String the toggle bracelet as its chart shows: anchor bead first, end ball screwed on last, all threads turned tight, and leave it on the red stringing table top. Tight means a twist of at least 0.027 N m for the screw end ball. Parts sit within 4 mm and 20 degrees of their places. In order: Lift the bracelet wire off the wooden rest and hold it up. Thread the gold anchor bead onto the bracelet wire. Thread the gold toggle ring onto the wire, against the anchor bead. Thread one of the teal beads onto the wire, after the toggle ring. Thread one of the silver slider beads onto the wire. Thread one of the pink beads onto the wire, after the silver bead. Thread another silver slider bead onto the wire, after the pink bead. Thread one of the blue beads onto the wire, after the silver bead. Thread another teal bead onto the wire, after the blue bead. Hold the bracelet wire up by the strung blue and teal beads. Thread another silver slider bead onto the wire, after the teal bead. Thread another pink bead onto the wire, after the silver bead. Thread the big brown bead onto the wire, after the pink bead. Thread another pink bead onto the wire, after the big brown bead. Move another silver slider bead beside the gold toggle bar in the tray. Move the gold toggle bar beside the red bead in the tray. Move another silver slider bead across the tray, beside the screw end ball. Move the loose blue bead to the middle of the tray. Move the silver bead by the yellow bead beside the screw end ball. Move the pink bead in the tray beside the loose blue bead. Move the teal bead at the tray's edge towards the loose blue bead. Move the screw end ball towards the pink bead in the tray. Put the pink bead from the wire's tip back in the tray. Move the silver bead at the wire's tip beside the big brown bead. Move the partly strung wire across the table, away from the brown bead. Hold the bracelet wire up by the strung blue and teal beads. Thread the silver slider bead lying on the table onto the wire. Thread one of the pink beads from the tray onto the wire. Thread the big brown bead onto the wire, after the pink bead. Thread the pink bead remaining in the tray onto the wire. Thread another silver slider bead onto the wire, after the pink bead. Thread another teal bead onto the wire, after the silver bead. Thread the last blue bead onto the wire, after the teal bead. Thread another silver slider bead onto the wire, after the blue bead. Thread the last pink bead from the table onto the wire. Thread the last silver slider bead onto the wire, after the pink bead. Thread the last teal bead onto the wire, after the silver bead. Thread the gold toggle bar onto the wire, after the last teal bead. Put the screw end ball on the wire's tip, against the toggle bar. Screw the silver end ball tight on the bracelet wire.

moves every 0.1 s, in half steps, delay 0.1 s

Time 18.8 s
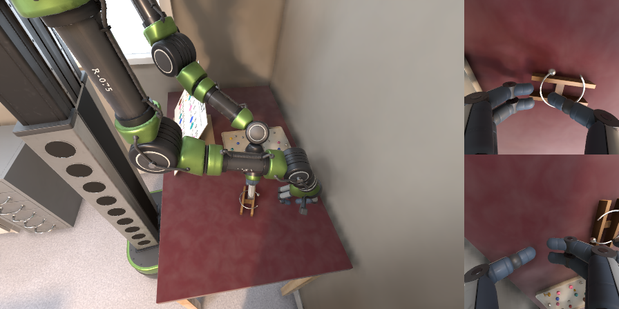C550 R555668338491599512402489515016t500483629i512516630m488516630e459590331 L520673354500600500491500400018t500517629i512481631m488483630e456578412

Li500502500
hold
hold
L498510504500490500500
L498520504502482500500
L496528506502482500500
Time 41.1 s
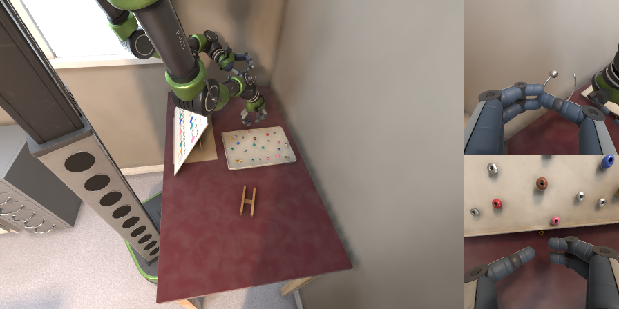C550 R527676446500600500402500482018t500482629i512517630m488517630e476585372 L524625484597514480476547415000t500503628i512494631m488494631e415585451

R496522499
R496530499
R496528499
R499522497
R499516497
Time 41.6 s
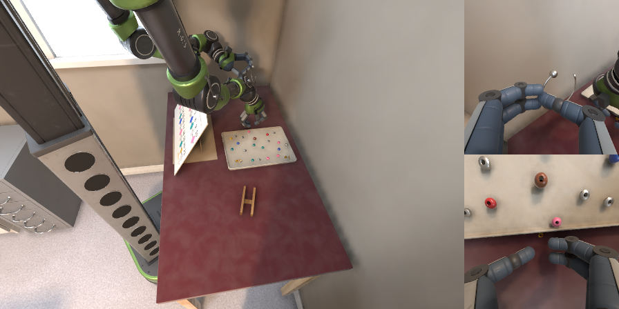C550 R527680447500600500402500482018t500482629i512517630m488517630e477584374 L524625484597514480476547415000t500503628i512494631m488494631e415585451

hold
hold
hold
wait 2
R500498494
R502498490
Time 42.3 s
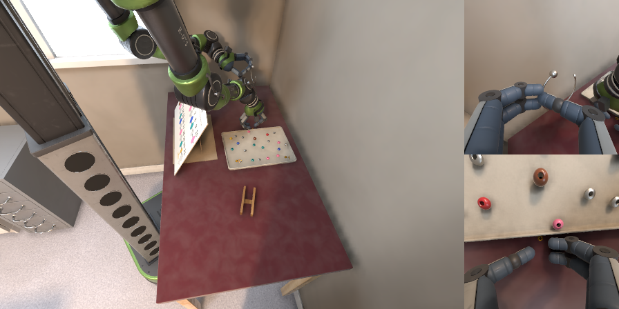C550 R527682447500600500402500482018t500482629i512517630m488517630e478583376 L524625484597514480476547415000t500503628i512494631m488494631e415585451

R501500485
R501500485
R501500485
R501498485
R501498485
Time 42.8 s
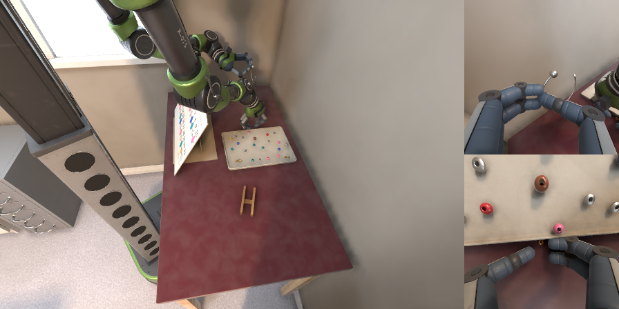C550 R528682445500600500402500482018t500482629i512517630m488517630e477584374 L524625484597514480476547415000t500503628i512494631m488494631e415585451

R500498487
hold
hold
hold
Ri500499500
